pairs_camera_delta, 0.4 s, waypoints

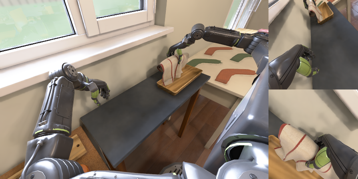R 269 -200 837, 6 76 64, -73 -41 55, 56, tips 15 6 124, 21 78 126, 4 75 126, -12 74 122, -28 72 109. L -152 49 580, 4 77 64, -51 56 -65, 34, tips 15 -22 124, 21 -71 125, 4 -71 125, -12 -72 121, -28 -74 109. Base. Camera 532, -4 -77 -64

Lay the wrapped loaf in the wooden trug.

R: position x=+9 y=+19 z=+2 grip=-15 thumb thumb_x=+1 thumb_y=+11 thumb_z=+0 index index_x=+0 index_y=-6 index_z=+0 middle middle_x=+0 middle_y=-3 middle_z=-1 ring ring_x=+0 ring_y=-1 ring_z=+0 little little_x=+0 little_y=-1 little_z=+0 | L: position x=+0 y=+0 z=+0 rotation rx=+0.1 ry=+0.0 rz=+0.0 grip=-1 thumb thumb_x=+0 thumb_y=+0 thumb_z=+0 index index_x=+0 index_y=+0 index_z=+0 middle middle_x=+0 middle_y=+0 middle_z=+0 ring ring_x=+0 ring_y=+0 ring_z=+0 little little_x=+0 little_y=+0 little_z=+0 | base forward=+0 left=+0 turn_left=+0.0
